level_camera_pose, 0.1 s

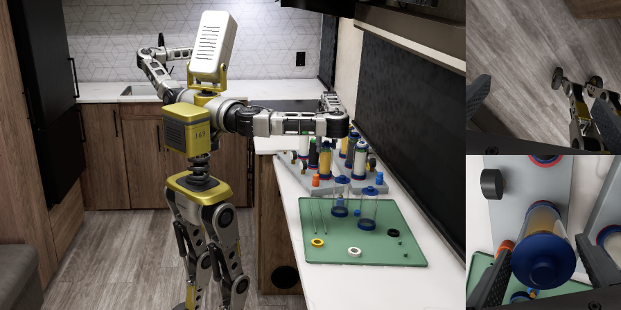R 377 689 1744, 1 100 0, 87 0 49, 68. L -136 566 2191, 0 100 0, 68 0 -74, 110. Base. Camera 862, -1 38 93, 100 1 0
R594672686501600500587500549068 L466642798500600500568500426110 B500500500

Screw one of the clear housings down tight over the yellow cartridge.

R594672686500600500554500584068
